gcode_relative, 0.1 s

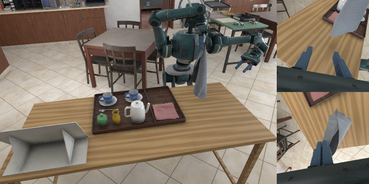R 429 -78 441, 31 2 -95, -94 13 -30, 2. L 428 236 251, 31 -76 -57, -93 -38 0, 50. Base. Camera 1495 -584 863, -83 8 -56, 12 99 -4

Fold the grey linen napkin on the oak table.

T1 G91 G1 X1.6 Y0.0 Z0.6 A1.2 B-0.1 C-3.1 S3.4
T2 G91 G1 X-1.6 Y-1.8 Z-2.0 A-0.5 B-0.2 C0.3 S50.4
